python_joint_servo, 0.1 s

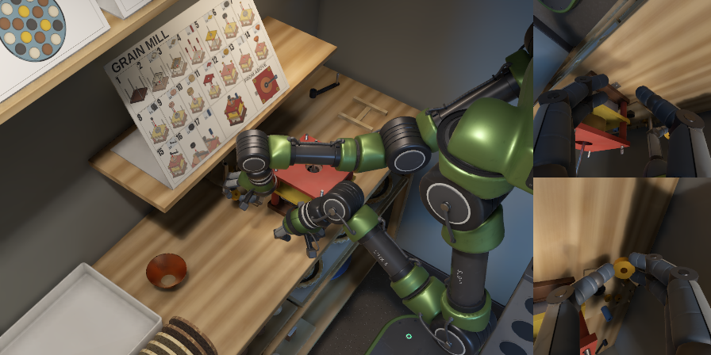R joints -42 42 57 -6 -110 26, 613 170 135, 55 -1 -83, 79 32 52, 16, tips 0 -17 145, 12 16 146, -12 16 146. L joints -7 -20 136 -20 -77 -123, 416 188 142, 24 -25 -94, 71 71 -1, 32, tips 0 25 146, 12 -24 147, -12 -24 147. Torso joints 680. Base. Camera -57 991 1427, 38 -53 -76, -81 -59 1
right.servo_j([-0.727, 0.726, 0.990, -0.105, -1.918, 0.448])
right.gripper.move(0.016)
right.move_thumb(0.000, -0.017, 0.145)
right.move_index(0.012, 0.016, 0.146)
right.move_middle(-0.012, 0.016, 0.146)
left.servo_j([-0.121, -0.345, 2.371, -0.356, -1.350, -2.149])
left.gripper.move(0.032)
left.move_thumb(0.000, 0.025, 0.146)
left.move_index(0.012, -0.024, 0.147)
left.move_middle(-0.012, -0.024, 0.147)
torso.move(0.680)
base.move(0.000, 0.000, 0.000)

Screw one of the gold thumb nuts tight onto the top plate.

right.servo_j([-0.716, 0.695, 1.040, -0.241, -1.916, 0.063])
right.gripper.move(0.001)
right.move_thumb(0.000, -0.003, 0.140)
right.move_index(0.012, 0.005, 0.142)
right.move_middle(-0.012, 0.004, 0.141)
